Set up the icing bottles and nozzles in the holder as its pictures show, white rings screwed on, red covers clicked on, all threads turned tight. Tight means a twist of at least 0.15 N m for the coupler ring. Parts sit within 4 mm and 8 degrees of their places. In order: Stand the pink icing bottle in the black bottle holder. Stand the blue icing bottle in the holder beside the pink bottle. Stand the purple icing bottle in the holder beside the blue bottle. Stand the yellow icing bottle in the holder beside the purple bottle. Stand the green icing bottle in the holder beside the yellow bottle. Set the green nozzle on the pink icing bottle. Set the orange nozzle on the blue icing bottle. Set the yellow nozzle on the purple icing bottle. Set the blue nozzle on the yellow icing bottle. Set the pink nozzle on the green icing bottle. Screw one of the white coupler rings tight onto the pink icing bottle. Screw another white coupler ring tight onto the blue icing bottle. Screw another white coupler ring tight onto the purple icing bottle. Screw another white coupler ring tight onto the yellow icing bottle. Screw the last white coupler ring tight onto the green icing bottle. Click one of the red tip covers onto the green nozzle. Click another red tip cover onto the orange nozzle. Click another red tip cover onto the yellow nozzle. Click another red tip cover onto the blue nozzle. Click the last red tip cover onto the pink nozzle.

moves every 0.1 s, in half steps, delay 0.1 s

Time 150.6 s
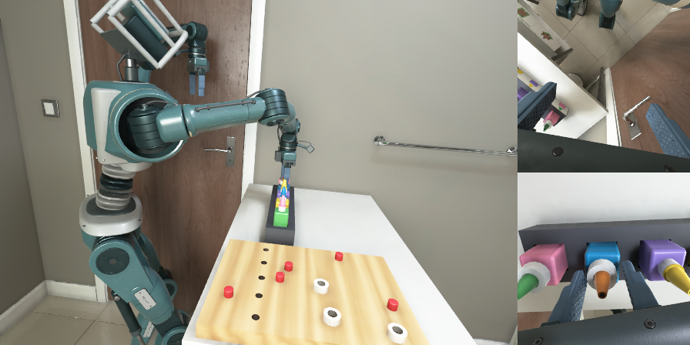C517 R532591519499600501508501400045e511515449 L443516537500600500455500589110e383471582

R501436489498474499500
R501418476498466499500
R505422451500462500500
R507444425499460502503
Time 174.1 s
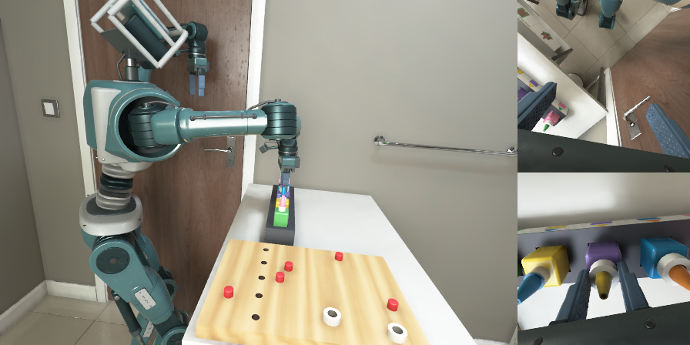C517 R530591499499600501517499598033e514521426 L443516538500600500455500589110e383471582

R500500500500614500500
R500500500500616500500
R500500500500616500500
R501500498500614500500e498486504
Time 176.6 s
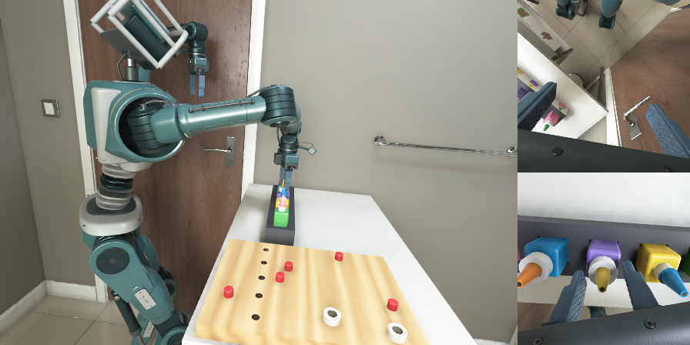C517 R530586498499600501523501403045e512510427 L443516537500600500455500589110e383471582

R507424447498462499500
R508446423500460500503
R512474407500460500500
R513496401499460502500
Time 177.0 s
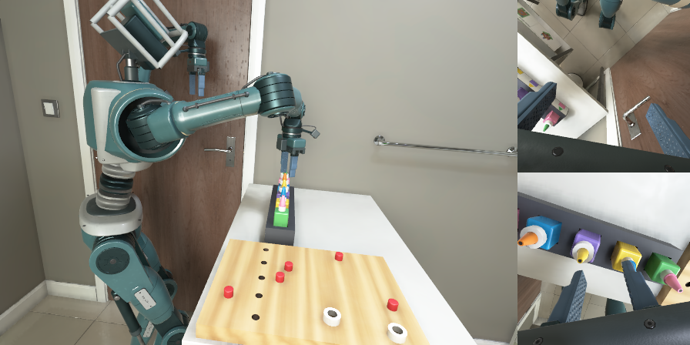C517 R531572486500600501549501413045e509507412 L443516537500600500455500589110e383471582

R512512398497460501500
R512520398497460501500
R512522398498460499500
R511524400500460500500e465526424
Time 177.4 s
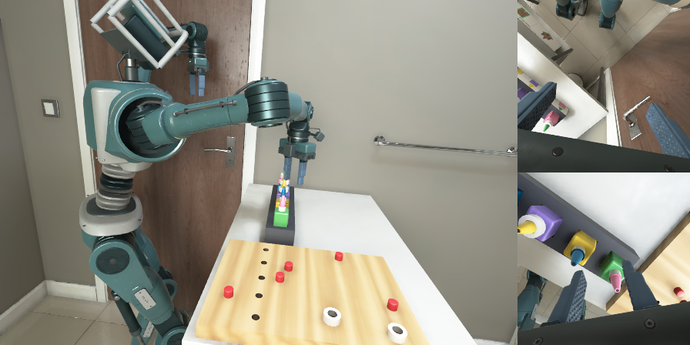C517 R534574465500600500572500431048e504513394 L443516537500600500455500589110e383471582

R511524400499460502500e460524428
R513524401499460502500
R511524400498460499500
R511524400498460499500
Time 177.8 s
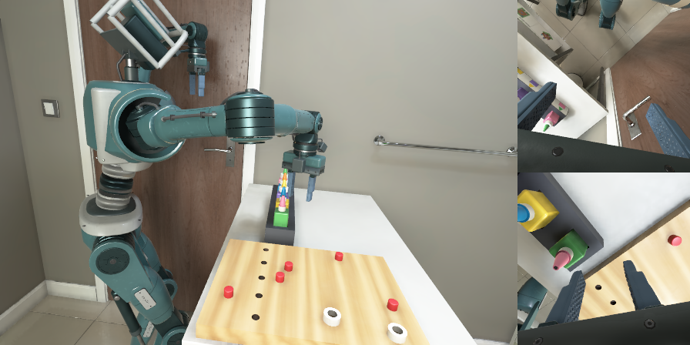C517 R536578446500600500588500452048e497517382 L443516537500600500455500589110e383472582

R512524398500460500500
R514524399499460502500
R511524400497460501500
R510524402500460500500
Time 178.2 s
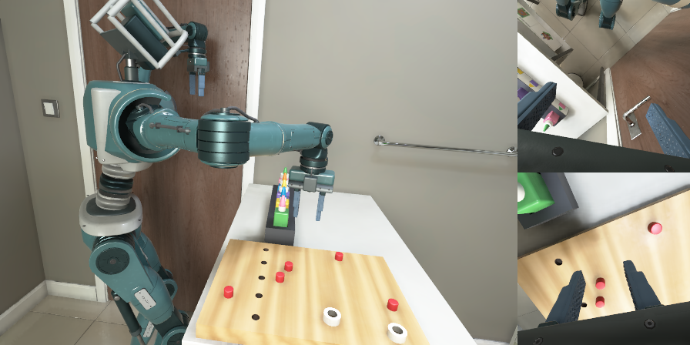C517 R539584425500600501598500479048e487525370 L443516537500600500455500589110e383471582

R511524400500460500500
R513524401500460500500
R513524401500460500500
R510524402500460500500
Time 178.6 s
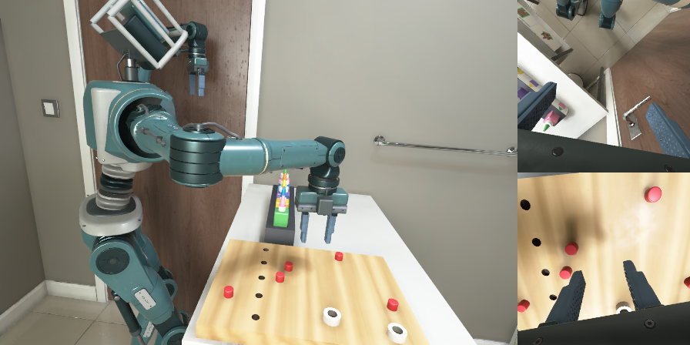C517 R542589402501600501599499511048e476532362 L443516537500600500455500589110e383471582

R510526402500460500500
R511530404500460500500
R511538409500460500500
R509546417500460500500
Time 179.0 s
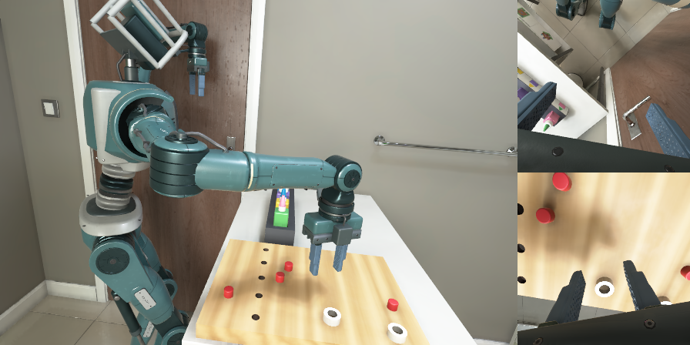C517 R544594383501600502593498536048e472533360 L442516537500600500455500589110e383471582

R506544440498468499500
R503536468498478499500
R501520489
R501508498
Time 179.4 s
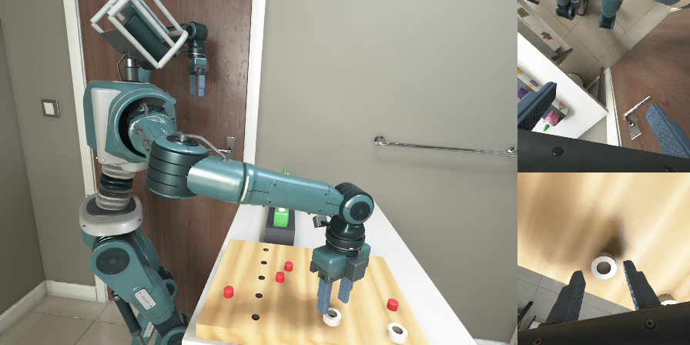C517 R546604370501600501582498557048e472533360 L443516537500600500455500589110e383471582

R500502500500500500500
R500500500
hold
hold
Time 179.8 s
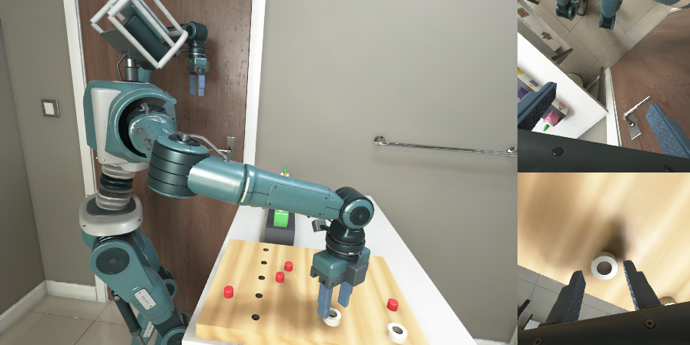C517 R546604370501600501582498557048e472533360 L443516537500600500455500589110e383471582

hold
R501512503
R501524503
R500528500
R500524500
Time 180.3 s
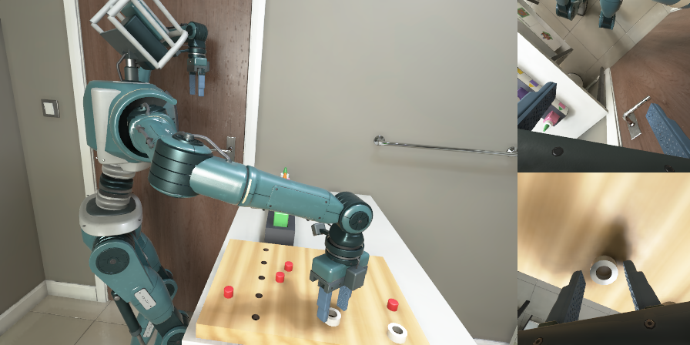C517 R546608370501600501582498557048e473533361 L443516537500600500455500589110e383471582

R500514500
hold
hold
R500500500500500500478
hold
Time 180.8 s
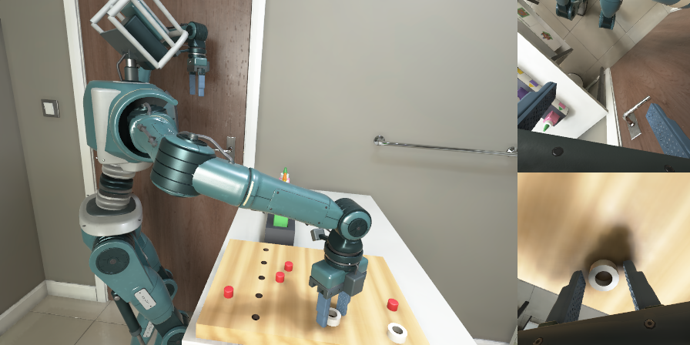C517 R546610370501600501582498557048e474533361 L443516537500600500455500589110e383471582

hold
hold
hold
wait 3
R501484503500492500500
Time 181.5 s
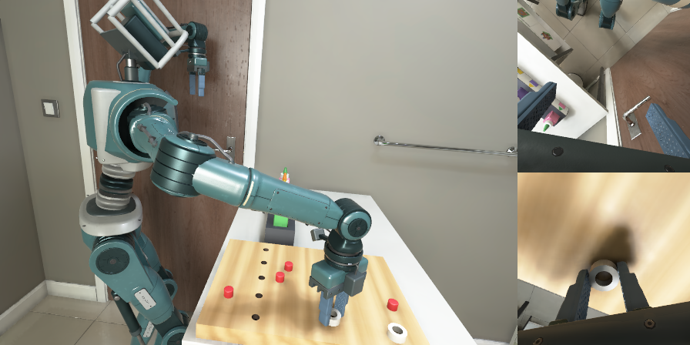C517 R546610370501600501582498557033e474533361 L443516537500600500455500589110e383471582

R500468509500484500500
R496452525499474502500
R492446546499466502500
R490450563500462500500
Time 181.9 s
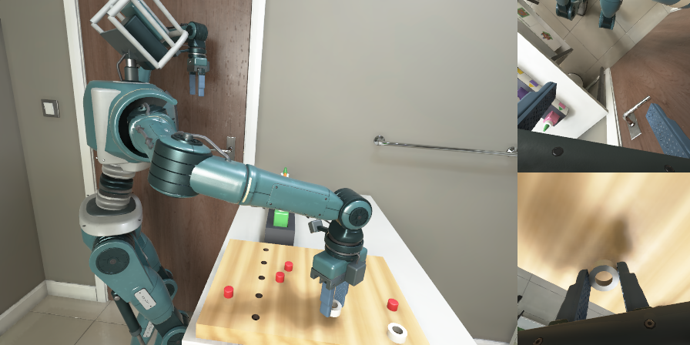C517 R545603374501600501573499568033e472533360 L443516537500600500455500589110e383471582

R489460571502462501500
R487468574502462501500
R488474577500462500500
R489478578500462500500
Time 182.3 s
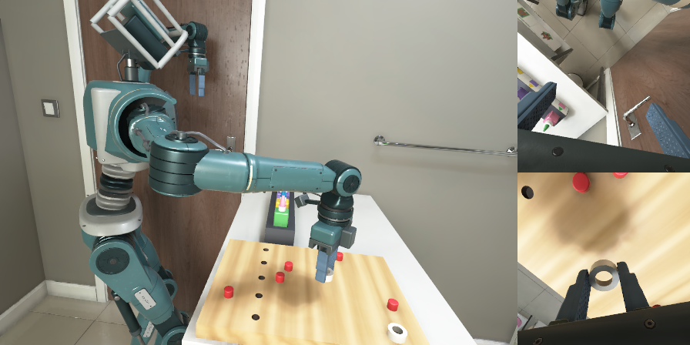C517 R543595387501600502555498584033e472533360 L443516537500600500455500589110e383471582

R488480579499462502500
R488480579499462502500
R488480579500462500500
R488480581502462501500
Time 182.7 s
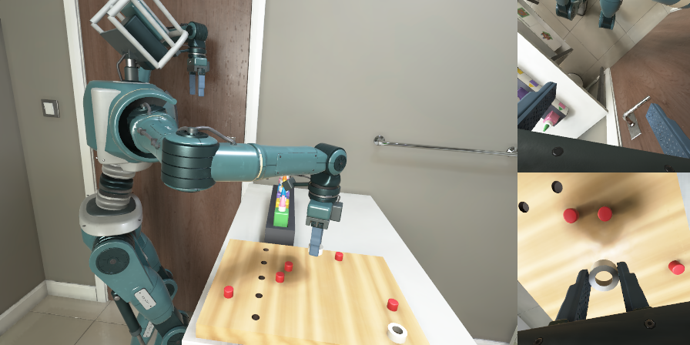C517 R540590406500600500526500597033e478531364 L443516537500600500455500589110e383471582

R487480579502462501500e531482523
R488480579502462501500e532478525
R488478581500462500500e536476530
R488480581500462500500e539478533
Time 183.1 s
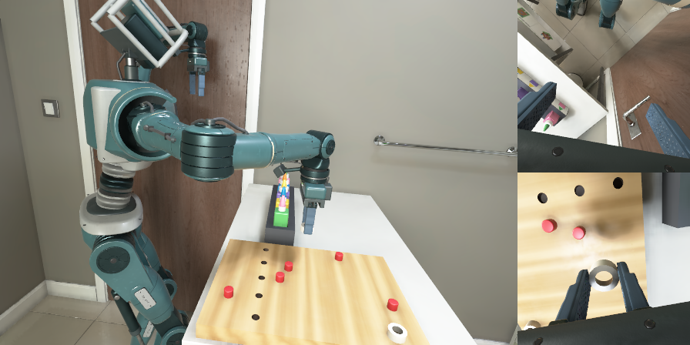C517 R537586422500600501498499600033e486526369 L443516537500600500455500589110e383471582

R488480579500462500500
R488480579502462501500
R487480579502462501500
R487480579500462500500
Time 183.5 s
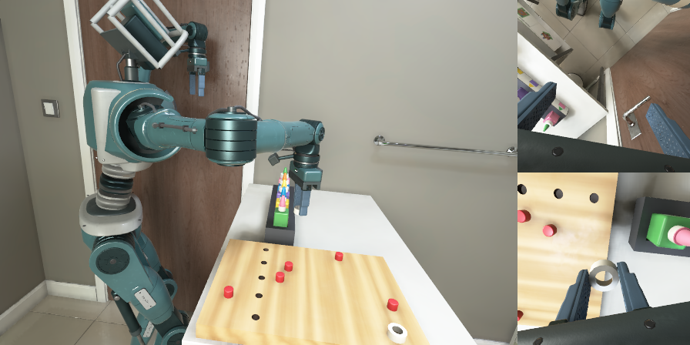C517 R534581439500600501470499595033e494522377 L443516537500600500455500589110e383471582

R488480581500462500500
R488480581502462501500e537474555
R488480581503462499500
R488482579501464498500
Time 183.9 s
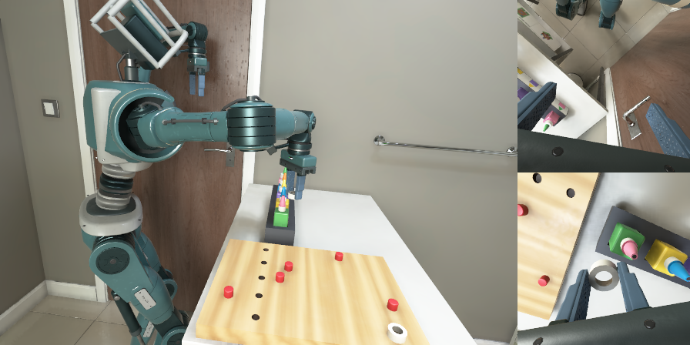C517 R531577456499600501445499583033e502517389 L443516537500600500455500589110e383471582

R487488579500464500500
R488496581500462500500
R488504577502462501500
R490516555502470501500
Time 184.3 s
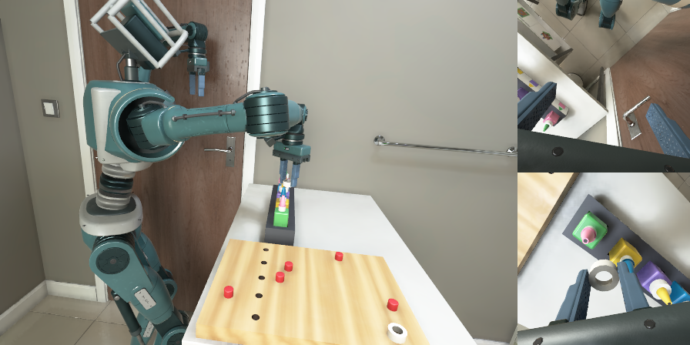C517 R528575473500600501424499565033e508515402 L443516537500600500455500589110e383471582

R494522533500480500500e510500528
R498516513500490500500e504498513
hold
hold
